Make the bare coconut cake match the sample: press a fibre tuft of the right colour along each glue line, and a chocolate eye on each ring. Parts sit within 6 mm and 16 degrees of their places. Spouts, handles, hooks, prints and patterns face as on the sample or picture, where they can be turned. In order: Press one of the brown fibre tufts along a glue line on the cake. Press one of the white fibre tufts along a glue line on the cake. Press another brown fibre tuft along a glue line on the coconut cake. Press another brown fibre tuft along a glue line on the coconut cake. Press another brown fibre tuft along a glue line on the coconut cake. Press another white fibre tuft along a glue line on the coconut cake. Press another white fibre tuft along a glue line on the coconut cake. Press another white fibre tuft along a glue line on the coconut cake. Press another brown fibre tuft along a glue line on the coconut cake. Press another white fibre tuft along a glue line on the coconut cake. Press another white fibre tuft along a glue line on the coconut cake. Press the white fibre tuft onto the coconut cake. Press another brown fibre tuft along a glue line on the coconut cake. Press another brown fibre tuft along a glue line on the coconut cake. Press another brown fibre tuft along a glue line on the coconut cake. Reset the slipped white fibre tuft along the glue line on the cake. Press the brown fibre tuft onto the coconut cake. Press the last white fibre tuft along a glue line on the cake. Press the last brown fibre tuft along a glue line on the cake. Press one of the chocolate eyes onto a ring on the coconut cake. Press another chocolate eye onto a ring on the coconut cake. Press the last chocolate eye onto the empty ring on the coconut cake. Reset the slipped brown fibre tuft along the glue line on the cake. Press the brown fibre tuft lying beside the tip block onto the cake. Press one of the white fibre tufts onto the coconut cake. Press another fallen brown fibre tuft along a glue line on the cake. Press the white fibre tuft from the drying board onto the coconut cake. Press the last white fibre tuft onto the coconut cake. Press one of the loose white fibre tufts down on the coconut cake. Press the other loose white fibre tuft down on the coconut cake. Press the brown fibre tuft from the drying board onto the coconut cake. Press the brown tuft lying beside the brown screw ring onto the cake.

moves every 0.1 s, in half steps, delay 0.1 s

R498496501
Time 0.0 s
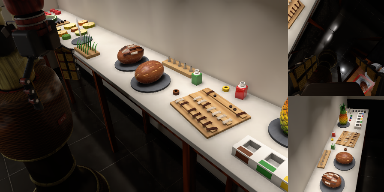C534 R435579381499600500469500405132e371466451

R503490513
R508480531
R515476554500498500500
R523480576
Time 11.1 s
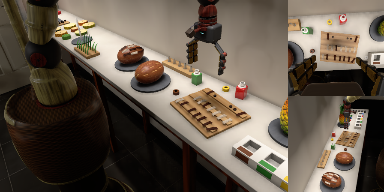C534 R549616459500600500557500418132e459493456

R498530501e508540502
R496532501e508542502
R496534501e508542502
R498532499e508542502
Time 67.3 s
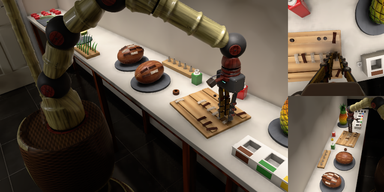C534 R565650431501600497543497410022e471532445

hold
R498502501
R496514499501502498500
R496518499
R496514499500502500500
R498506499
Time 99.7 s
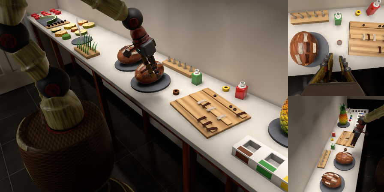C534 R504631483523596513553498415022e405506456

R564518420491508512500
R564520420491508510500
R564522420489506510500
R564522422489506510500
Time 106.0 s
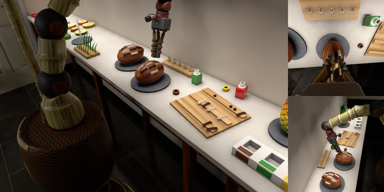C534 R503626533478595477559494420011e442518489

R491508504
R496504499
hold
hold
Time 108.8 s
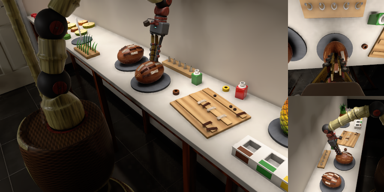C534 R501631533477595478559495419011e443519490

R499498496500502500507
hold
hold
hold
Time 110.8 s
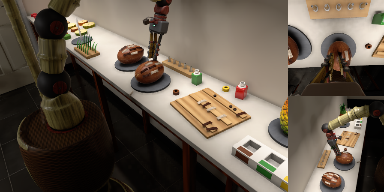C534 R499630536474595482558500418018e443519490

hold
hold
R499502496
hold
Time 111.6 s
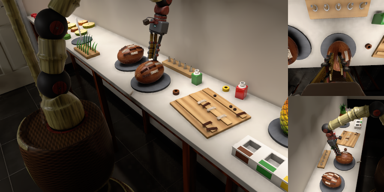C534 R499630536474595481558500418018e443519490

R502484501
R504476499
R516474488501500498500
R526474474501502496504
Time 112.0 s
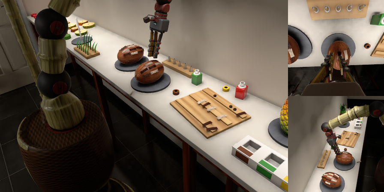C534 R501627536474595482558500418018e442518490

R537484452503502497500
R548494434503502495500
R554502421502504492500
R555506417502504492500
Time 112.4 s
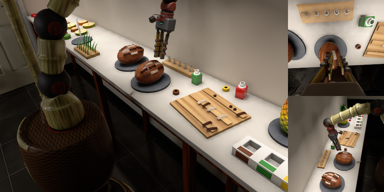C534 R511625523478596484556499417022e444517483

R553512415503504490500
R551516414503504490500
R552516412503504490500
R552516412503504488500
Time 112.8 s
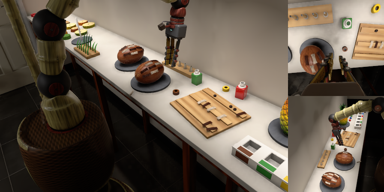C534 R523629504483598487553498415022e447517475

R552518412503506488500
R551520414503506488500
R551522414503504488500
R549522414503504488500
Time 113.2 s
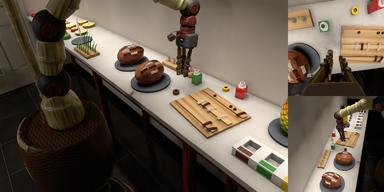C534 R535634486490599491549497413022e450518468

R549524416503504488500
R551526416503504490500
R550528418503504490500
R548530419503504490500
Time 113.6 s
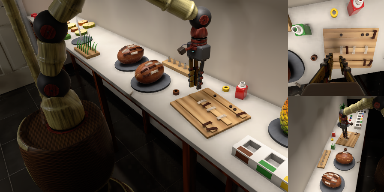C534 R546640467496600494546497411022e456521461

R544532427503504490500
R537534437500504492500
R526528457
R514524477499500496500
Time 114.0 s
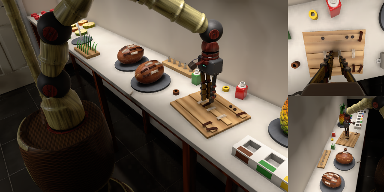C534 R554647453501600496544496410022e462525455

R504514491
R499506498
R498500501
R498498501
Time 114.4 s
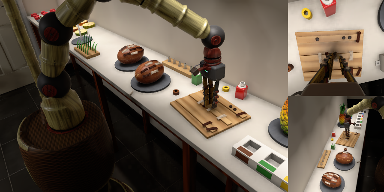C534 R555650452502600496544495410022e463526455

hold
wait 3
R497496505
hold
R495496503
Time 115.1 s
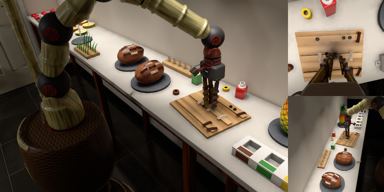C534 R555650453502600496544495410022e463526455

hold
hold
R496506499500502500500
R495516497
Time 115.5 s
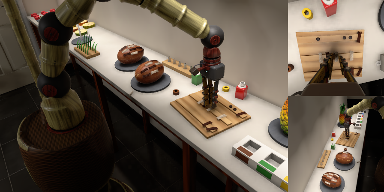C534 R555650453502600496543495410022e463526455

R495518497500502500500
R496510499
hold
hold
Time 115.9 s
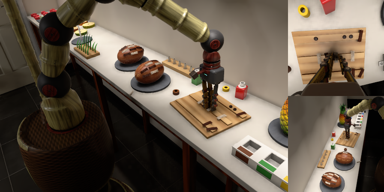C534 R554654452502600496542495409022e464527455

R498498501
R498498501
hold
hold
R498496501500500500487
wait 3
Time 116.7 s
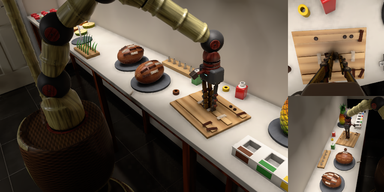C534 R554654452502600496542495410020e464527455

hold
hold
hold
hold
R498492501
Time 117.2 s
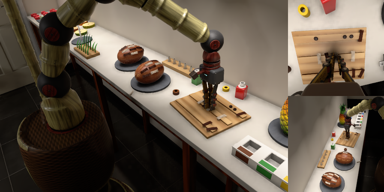C534 R554654452502600496542495410011e464527455

R498482501
R492468506
R483456518499498498500
R468448535
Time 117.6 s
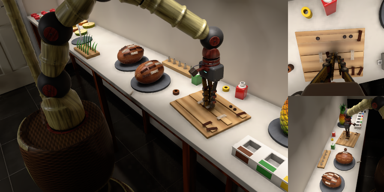C534 R553649454502600495543495410011e461524456

R454444550499498498500
R445448562497496497500
R439452569497496497500
R436456572496494499500
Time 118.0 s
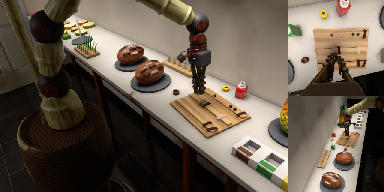C534 R542638467506600493545491411011e447516460

R433458574496494499500
R433462574497494497500
R431466575497496497500
R431468575497496497500
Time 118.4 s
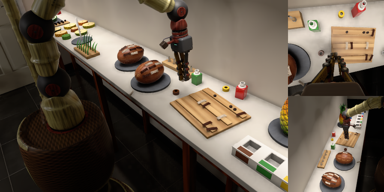C534 R528630483509599490548487413011e433511464

R432470577495494497500
R432474577497494497500
R430478577497494497500
R431480575496494499500
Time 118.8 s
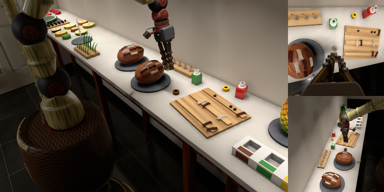C534 R513624500513598486551481416011e421508467

R430482577496494499500
R430486577499496498500
R428492576499496498500
R433498574498496499500
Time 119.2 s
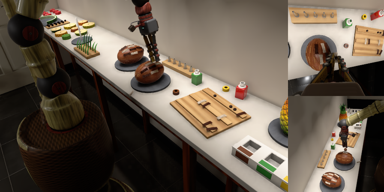C534 R500622515516597484554478419011e416507468

R439506567498496499500
R453514552
R471518534500498500500
R485516517
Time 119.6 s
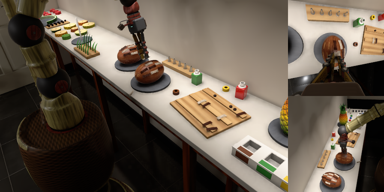C534 R488625529518597481555475421011e414507473

R495510505
R498504499
hold
hold
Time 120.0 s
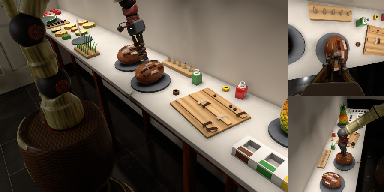C534 R487626530518597482556475421011e415508474

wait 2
R499498496
R502498494
R502498494
hold
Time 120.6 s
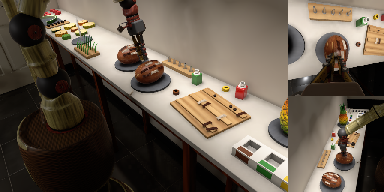C534 R487627530517597482556475421011e415508473

hold
R502506494
R502514492
R502514492
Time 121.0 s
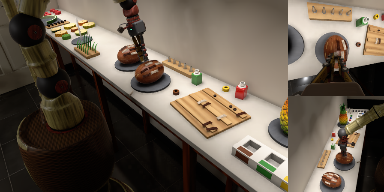C534 R488629529517597482556475421011e415508474

R502508494
hold
hold
hold
R501498496500500500507
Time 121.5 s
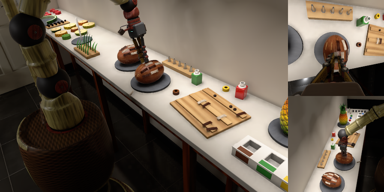C534 R488630529518597482556475421011e416508474

hold
hold
hold
R499496498
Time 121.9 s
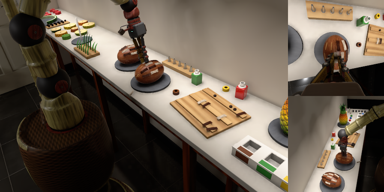C534 R488630529517597482556475421018e416508474

hold
hold
hold
R498482499502500501500
R497470503503498503500
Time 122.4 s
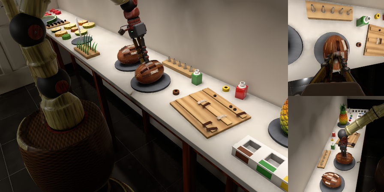C534 R488629529517597482556476421018e415508474

R491480512505498503500
R485498519505500503500
R490508514503500503500
R498510501
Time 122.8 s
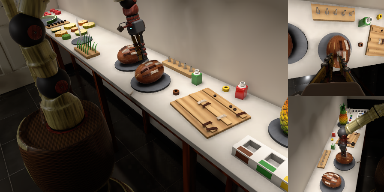C534 R486627532515598485557479420018e415508473

R502508494
R500506494
hold
hold
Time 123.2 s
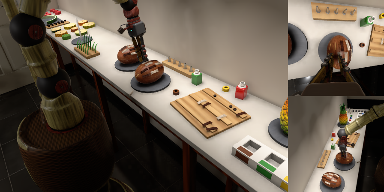C534 R486629532515598486557480420018e416508474

hold
R501498498
hold
hold
R499500498
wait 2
R499496498
R498488499
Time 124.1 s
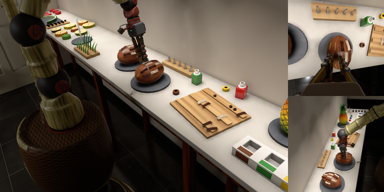C534 R486629532515598485557479420018e416508474

R496480499
R497474497
R505470489
R517466475502502501504
